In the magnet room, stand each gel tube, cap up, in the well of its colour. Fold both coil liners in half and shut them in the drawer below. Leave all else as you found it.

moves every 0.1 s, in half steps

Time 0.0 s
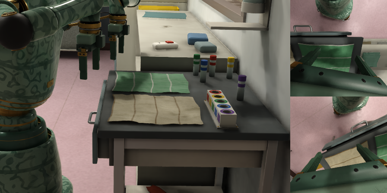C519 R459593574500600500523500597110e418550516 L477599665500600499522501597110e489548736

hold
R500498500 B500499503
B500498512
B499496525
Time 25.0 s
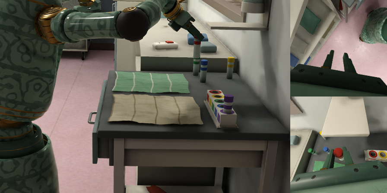C519 R553573629571567520526500404026e490550549 L446589730516598508412517455030e397556782

R505500390
R511500393
R523500398
R535500408
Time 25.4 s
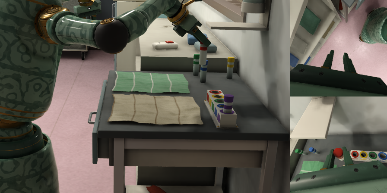C519 R556573603571567520526500404026e476556535 L446589730516598508412517455030e397556782

R540508426
R539526443
R528544461
R514556481
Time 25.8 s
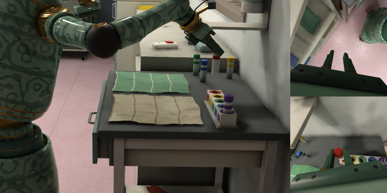C519 R564579590571568519526500404026e472558533 L446589730516598508412518455030e397556782

R504556493
R498548499
R499532502
R500516500
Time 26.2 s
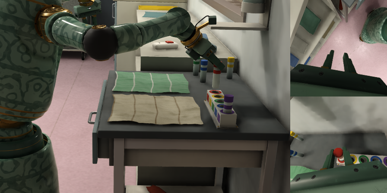C519 R565589589571568519526500403026e471559532 L446589730516598508412518455030e397556782

R498506499
R498502499
R499500502501500498500
R499498502
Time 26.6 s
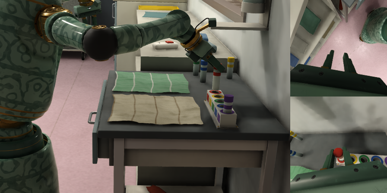C519 R565590589571567519526500403026e470559531 L446589730516598508412518455030e397556782

hold
hold
R499502502
R499506502
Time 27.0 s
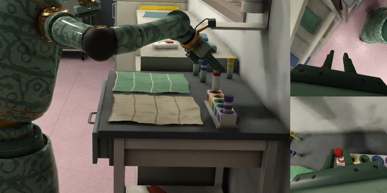C519 R565591589572567520526500403026e470559531 L446589730516598508412518455030e397556782

R499510502
R500510500
R498510499
R498510499
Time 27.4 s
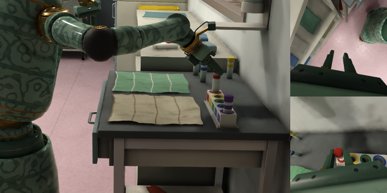C519 R565593589572567520526500403026e470560531 L446589730516598508412518455030e397556782

R498510499
R498510499
R497510500
R499510502
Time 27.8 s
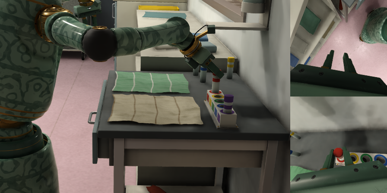C519 R565596589572567520526500403026e470560531 L446589730516598508412518455030e397556782

R500510500
R500510500
R498508499
R498508499
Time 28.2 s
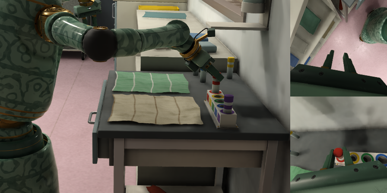C519 R565598589572567520526500403026e470560531 L446589730516598508412518455030e397556782

R498510499
R500510500
R499510502
R497510500
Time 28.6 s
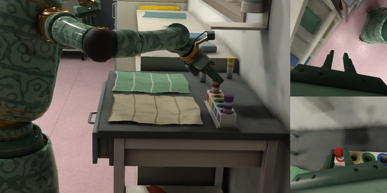C519 R565601589572567520526500403026e470560531 L446589730516598508412518455030e397556782

R498510499
R498510499
R500508500
R499510502
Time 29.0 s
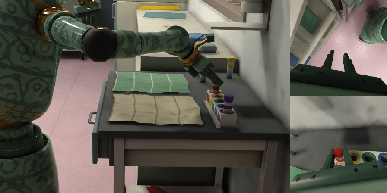C519 R565602589572567520526500403026e470560531 L445589730516598508412518455030e397556782

R500500500
hold
hold
hold
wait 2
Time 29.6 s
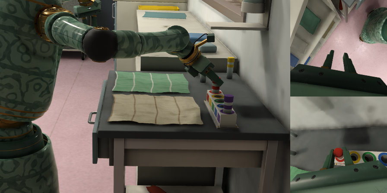C519 R565602589572567519526500403026e470560531 L446589730516598508412518455030e397556782

R500500500500500500509
hold
hold
R497494500
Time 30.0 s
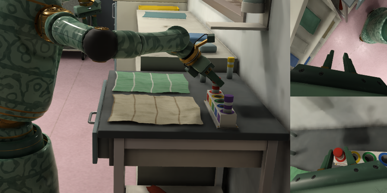C519 R565603589572567519526500403035e470560532 L446589730516598508412517455030e397556782

R496490499
R493476499500502500500
R489458501500504500500
R486448517500506500500
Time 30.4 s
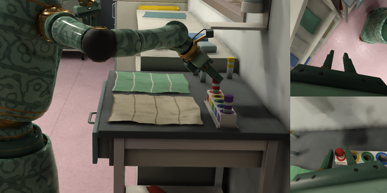C519 R564597589572567519525500403035e469560531 L446589730516598508412517455030e397556782

R485450542500508500500
R487466573500508500500
R491486596500508500500
R492498604499508502500
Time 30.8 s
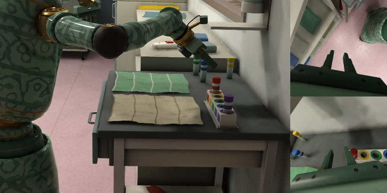C519 R561590604573567514519500402035e479558537 L446589730516598508412518455030e397556782

R492500604500506500500
R492500601500506500500e567484572
R492500601500508500500
R492498601500508500500
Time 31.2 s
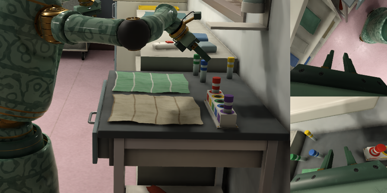C519 R559590627573567510513500401035e494556553 L446589730516598508412518455030e397555782

R490502603500506500500
R492500601500506500500
R490500603500506500500e538472599
R490500603500506500500e529452607
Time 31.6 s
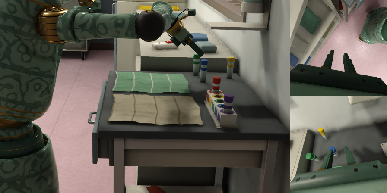C519 R558591647574567507509500400035e505552575 L446589730516598508412518455030e397555782

R490498600500508500500e518446611
R491500596500508500500e506448612
R492500591500506500500e496454608
R491498577500504500500e491464587
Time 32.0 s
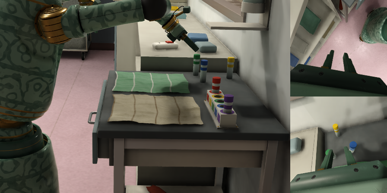C519 R556591671574567501502500400035e507541600 L446589730516598508412518455030e397555782

R493498557e490478563
R497500534502502501500e493490539
R498498517
R498498506
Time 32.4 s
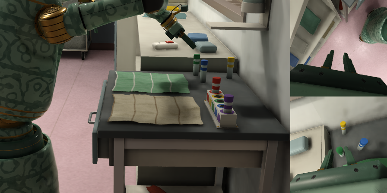C519 R556591680574567500500500400035e505538610 L446589730516598508412518455030e397555782

hold
hold
hold
R500500500500500500523
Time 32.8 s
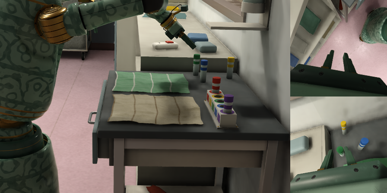C519 R555591681574567500500500400035e505538610 L446589730516598508412517455030e397555782

R503506500
R507514498
R513524498
R515534497
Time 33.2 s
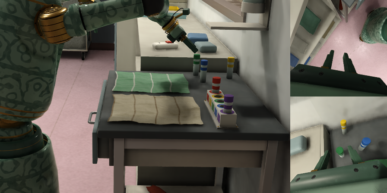C519 R558595680574568500500500400058e506540611 L446589730516598508412518455030e397555782

R517540499
R517536499
R514528499
R510518498
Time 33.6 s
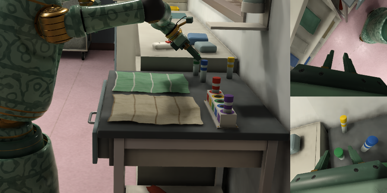C519 R561603680574568500500500400058e507546612 L446589730516598508412518455030e397555782

R504508498
R500502500
hold
hold
hold
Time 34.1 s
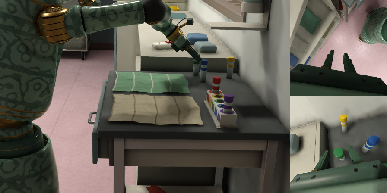C519 R562604680574568500500500400058e507547612 L446589730516598508412518455030e397555782

R498498499500500500466
hold
hold
hold
R498496499
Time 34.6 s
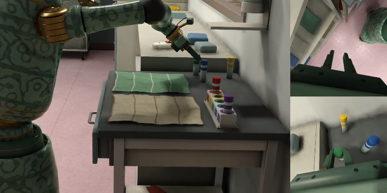C519 R562604680574568500500500400026e507547612 L446589730516598508412517455030e397555782

R498494499501500498497
R498482499
R498464499
R497444492
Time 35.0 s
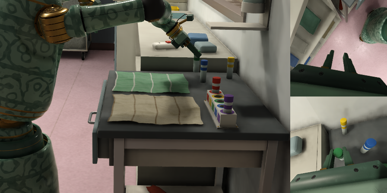C519 R562600680574567501500501400026e507545611 L446589730516598508412517455030e397555782

R491424479
R483422459
R475436434
R474452414
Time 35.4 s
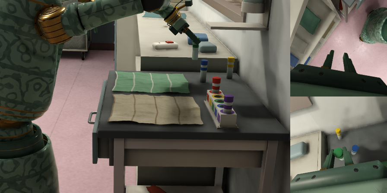C519 R558584671574567501501501400026e505535600 L446589730516598508412517455030e397555782

R473468400
R481478394497500500500
R492484393e474494395
R502488393e470504400
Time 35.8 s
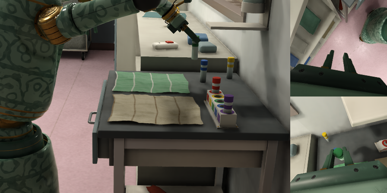C519 R555578646574567501501500400026e501532578 L446589730516598508412517455030e397556782

R509490392e466516399
R515492391e463528405
R515492391e458534408
R514492393e453536414
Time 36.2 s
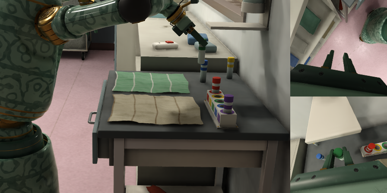C519 R557577625574567501501500400026e493538557 L446589730516598508412517455030e397556782

R514492393e451540423
R512492394
R514492396
R514492396
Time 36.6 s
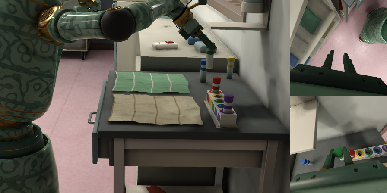C519 R561576599574568501501500400026e481548541 L446589730516598508412517455030e397556782

R514490393501502498500
R512490394
R514492393
R514500404
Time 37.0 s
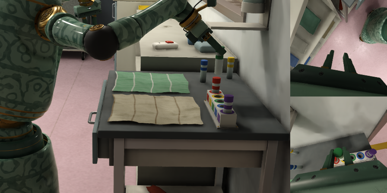C519 R563574578574567501500501400026e471559532 L446589730516598508412517455030e397556782

R510518421
R506538447498500499500
R502554473
R501556490
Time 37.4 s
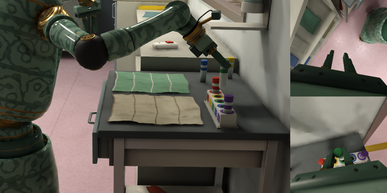C519 R565584565574567500501500400026e465565529 L446589730516598508412518455030e397556782

R498548499
R499534502
R499518502
R497508500
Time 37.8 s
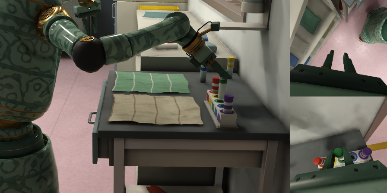C519 R565590565574567500501500400026e463566528 L446589730516598508412518455030e397556782

hold
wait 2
R498500499
R496502499
R496506499
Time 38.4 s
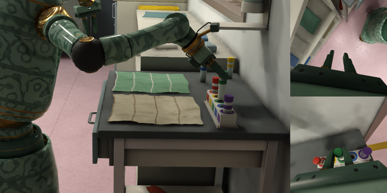C519 R565591565574567500501500400026e463567528 L446589730516598508412518455030e397556782

R497508500
R499510502
R500510500
R498510499
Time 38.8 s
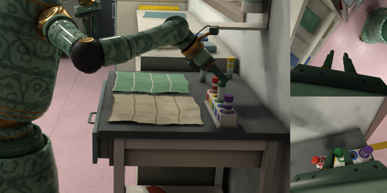C519 R565593565574567500501500400026e463567528 L446589730516598508412517455030e397556782

R498510499
R499510502
R499510502
R500508500
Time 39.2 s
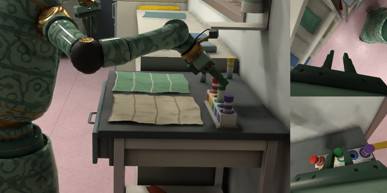C519 R565596565574567500500500400026e462567528 L446589730516598508412518455030e397556782

R498510499
R498510499
R498510499
R500510500
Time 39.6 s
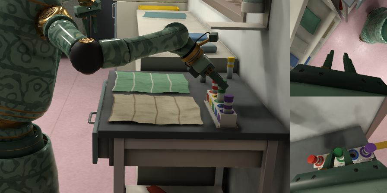C519 R565598565574567500501500400026e462568528 L446589730516598508412518455030e397556782

R499510502
R499508502
R498508499
R498510499
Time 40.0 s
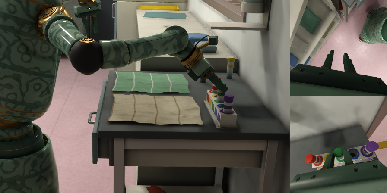C519 R565601565574567500501500400026e462568528 L446589730516598508412518455030e397556782

R498510499
R500510500
R500510500
R497512500e501490498
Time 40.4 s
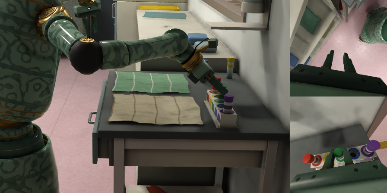C519 R565603565575567500501500400026e462568528 L445589730516598508412518455030e397556782

R500500500e502498501
hold
R501500498
hold
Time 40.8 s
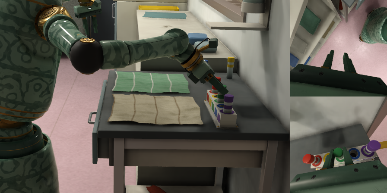C519 R565603565574567500501500400026e462567528 L446589730516598508412517455030e397556782

hold
hold
R498500499500500500509
hold
hold
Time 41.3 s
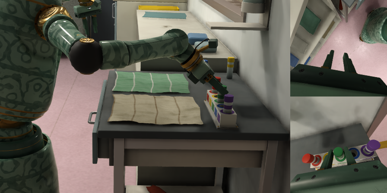C519 R565603565574567500501500400035e462568528 L446589730516598508412518455030e397556782

hold
hold
R497494500
R497488500
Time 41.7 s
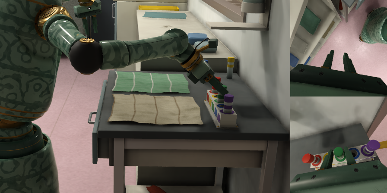C519 R565602565574567500501500400035e462568528 L446589730516598508412518455030e397556782

R492472501
R488454505
R486448528
R487452555
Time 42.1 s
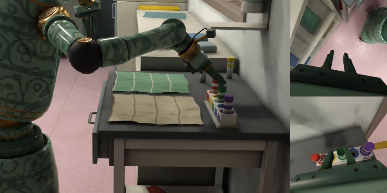C519 R562594568574567501501500400035e462567528 L446589730516598508412518455030e397556782

R492468583
R496488602
R498498609
R498500607
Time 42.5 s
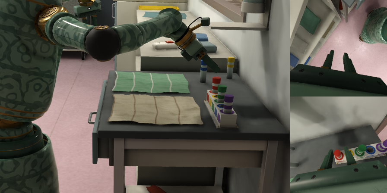C519 R562590589574567500500500400035e474558534 L446589730516598508412518455030e397556782

R496498605e568450553
R496498605e567448560
R495498607e565450572
R498500607
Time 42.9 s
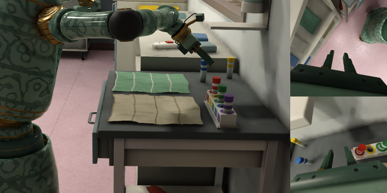C519 R561590612575567500500500400035e488548547 L446589730516598508412517455030e397556782

R499498605
R496498605
R496498605502500501500
R498498607e538476599
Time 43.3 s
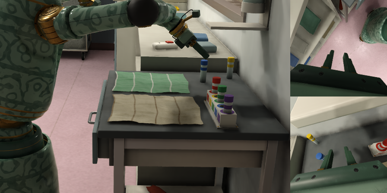C519 R561590636574567500500500400035e500541567 L446589730516598508412518455030e397555782

R509498603
R524498600
R549500587
R572502570
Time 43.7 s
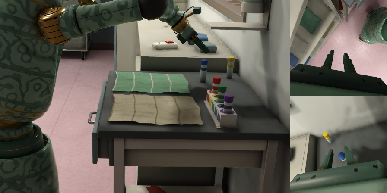C519 R567590658574567500500500400035e506540590 L446589730516598508412518455030e397556782

R585502555
R585500545
R572500533
R556500524
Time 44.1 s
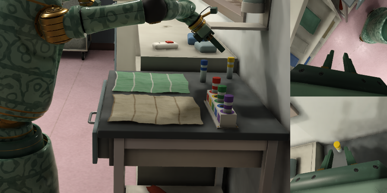C519 R584591669574568500500500400035e508546606 L446589730516598508412518455030e397556782

R536498513
R519498503
hold
hold
